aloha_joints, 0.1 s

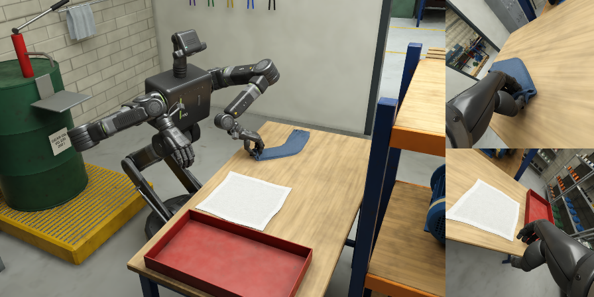R joints 108 84 -73 132 -100 83 -132, 411 -325 162, 0 0 -100, 100 0 0, 45, tips 15 17 124, 21 76 125, 4 77 125, -12 76 122, -28 79 109. L joints 118 5 -117 111 82 -102 158, 436 68 17, 8 12 -99, -55 -82 -14, 0, tips 17 -46 118, 21 -62 123, 4 -61 123, -12 -64 122, -28 -66 109. Torso joints 178. Base. Camera 1431 -1144 953, -61 62 -50, 73 68 -5
[2.055, 0.088, -2.042, 1.940, 1.423, -1.785, 2.764, 0.00, 0.017, -0.046, 0.118, 0.021, -0.062, 0.123, 0.004, -0.061, 0.123, -0.012, -0.064, 0.122, -0.028, -0.066, 0.109, 1.880, 1.473, -1.277, 2.306, -1.748, 1.446, -2.305, 0.47, 0.015, 0.017, 0.124, 0.021, 0.076, 0.125, 0.004, 0.077, 0.125, -0.012, 0.076, 0.122, -0.028, 0.079, 0.109, 0.178, 0.000, 0.000, 0.000]

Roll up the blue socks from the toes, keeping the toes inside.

[2.057, 0.125, -2.033, 1.948, 1.422, -1.762, 2.737, 0.00, 0.017, -0.052, 0.116, 0.021, -0.053, 0.121, 0.004, -0.059, 0.122, -0.012, -0.060, 0.122, -0.028, -0.062, 0.109, 1.880, 1.472, -1.277, 2.306, -1.749, 1.446, -2.304, 0.47, 0.015, 0.017, 0.124, 0.021, 0.075, 0.125, 0.004, 0.077, 0.125, -0.012, 0.077, 0.122, -0.027, 0.079, 0.109, 0.178, 0.000, 0.000, 0.000]
